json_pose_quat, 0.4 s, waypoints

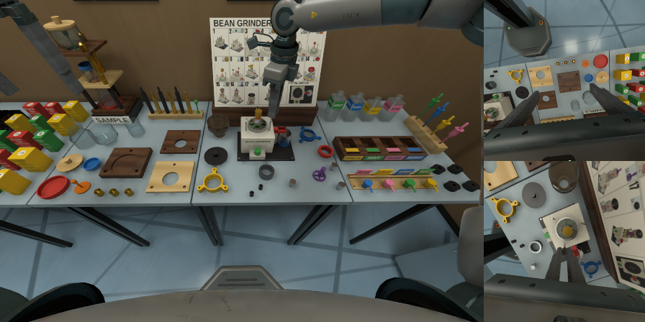R 622 -112 178, 0 0 -100, 86 -50 0, 14. L 478 408 352, 0 0 -100, 0 100 0, 128. Base. Camera 130 1 544, 61 -1 -79, -1 -100 0
{"right": {"position": [0.622, -0.112, 0.178], "rotation": [0.002, -0.867, -0.499, 0.001], "gripper": 0.014}, "left": {"position": [0.478, 0.408, 0.352], "rotation": [0.001, 0.000, -1.000, 0.001], "gripper": 0.128}, "base": [0.000, 0.000, 0.000]}

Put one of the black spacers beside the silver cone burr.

{"right": {"position": [0.622, -0.111, 0.164], "rotation": [-0.001, -0.867, -0.499, -0.002], "gripper": 0.012}, "left": {"position": [0.478, 0.408, 0.351]}}
